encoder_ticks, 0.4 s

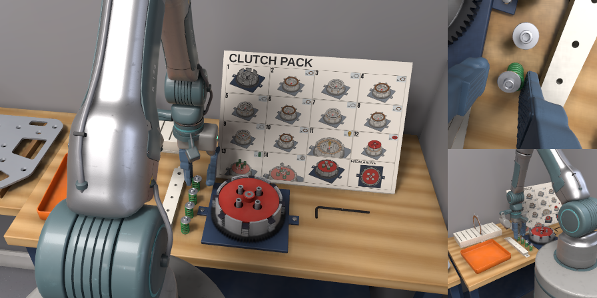R joints -17 37 123 0 20 0, 453 131 32, -1 0 -100, -30 95 0, 34. Torso joints 258. Camera -203 -259 754, 70 33 -64, 43 -90 0
1853,2474,3447,2050,2273,2043,34,258

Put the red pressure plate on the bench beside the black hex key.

1847,2459,3448,2050,2286,2049,34,258
